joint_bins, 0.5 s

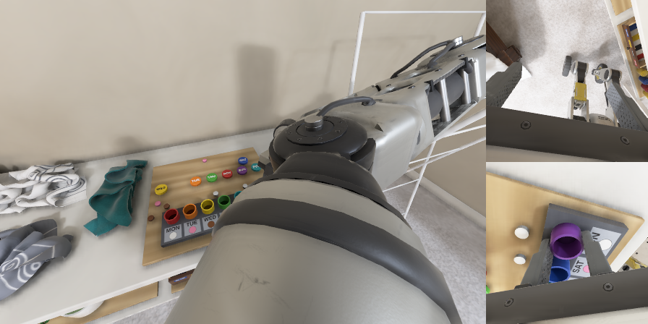R joints 70 130 -110 132 -94 52 -74, 128 -430 48, 6 16 -98, -95 32 0, 38. L joints -25 126 40 115 123 -85 44, 362 269 305, 0 0 -100, 0 -100 0, 110. Torso joints 414. Base. Head -66 43. Camera 74 -76 492, 30 -67 -68, -91 -41 0

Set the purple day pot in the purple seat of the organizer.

128 128 128 128 128 128 128 121 128 128 128 128 128 128 128 255 128 128 128 128 128 128
